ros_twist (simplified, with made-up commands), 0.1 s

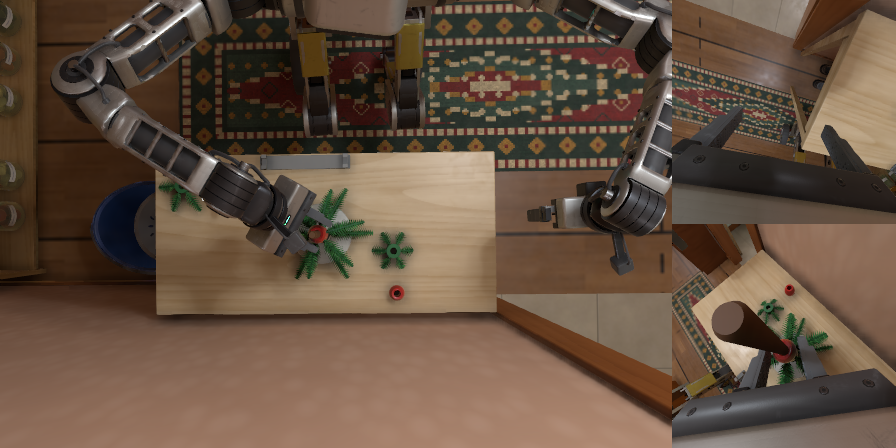R 481 -117 968, 32 49 -81, 84 -55 0, 38. L 476 318 922, 0 0 -100, 0 -100 0, 110. Camera 478 -62 1836, -1 -2 -100, 7 100 -3

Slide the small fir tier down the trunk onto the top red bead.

right_twist: {linear: {x: -0.012, y: -0.030, z: 0.012}, angular: {x: 0.00, y: 0.00, z: 0.00}}
right_gripper: {position: 0.038}
left_twist: {linear: {x: 0.000, y: 0.000, z: 0.000}, angular: {x: 0.00, y: 0.00, z: 0.00}}
left_gripper: {position: 0.110}
